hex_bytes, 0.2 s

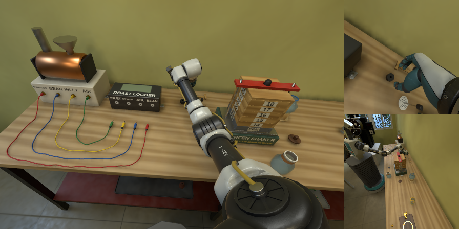R 103 514 728, 0 100 0, 12 0 99, 48, tips 15 15 124, 23 78 125, 6 79 125, -10 40 66, -22 39 60. Base. Head -42 40. Camera 602, 4 69 72, 100 -6 0

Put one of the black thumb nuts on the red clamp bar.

81180B8E57F780484A7E7800800800800800800800800800800800800800800800800800800800800
